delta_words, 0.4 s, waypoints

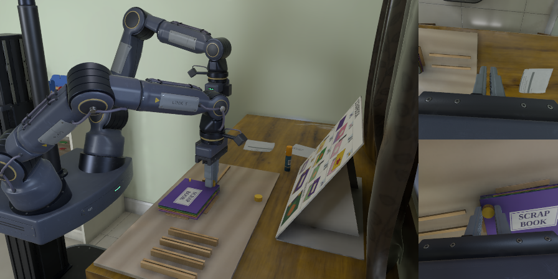R 11 465 902, -1 100 0, -45 0 -89, 21. L 30 350 1145, 0 100 0, 37 0 93, 6. Base. Camera 510, 0 35 94, 100 -1 0

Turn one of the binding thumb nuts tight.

R up 1 near 1 cw 47 close 14 L right 0 open 2 B500500500
